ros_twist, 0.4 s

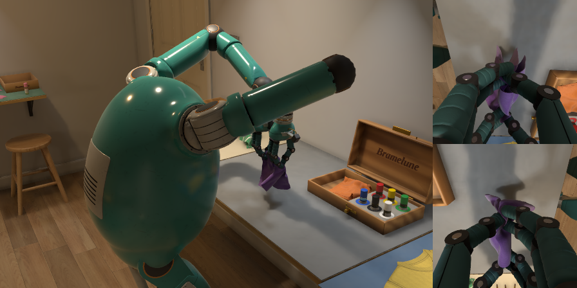R 379 -72 156, 0 6 -100, -100 -1 0, 0, tips 0 -9 145, 12 4 146, -12 3 147. L 379 17 154, 0 -4 -100, 100 1 0, 0, tips 0 5 145, 12 3 144, -12 -5 147. Base. Camera -490 -1194 796, 45 81 -37, 87 -50 -2

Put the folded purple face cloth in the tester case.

right_twist: {linear: {x: 0.000, y: 0.000, z: 0.000}, angular: {x: 0.00, y: 0.00, z: 0.00}}
right_gripper: {position: 0.001}
right_thumb: {thumb_x: 0.000, thumb_y: 0.000, thumb_z: 0.000}
right_index: {index_x: 0.000, index_y: 0.000, index_z: 0.000}
right_middle: {middle_x: 0.000, middle_y: 0.000, middle_z: 0.000}
left_twist: {linear: {x: 0.000, y: 0.000, z: 0.000}, angular: {x: 0.00, y: 0.00, z: 0.00}}
left_gripper: {position: 0.000}
left_thumb: {thumb_x: 0.000, thumb_y: 0.000, thumb_z: 0.000}
left_index: {index_x: 0.000, index_y: 0.000, index_z: 0.000}
left_middle: {middle_x: 0.000, middle_y: 0.000, middle_z: 0.000}
cmd_vel: {linear: {x: 0.071, y: -0.148}, angular: {z: -0.004}}
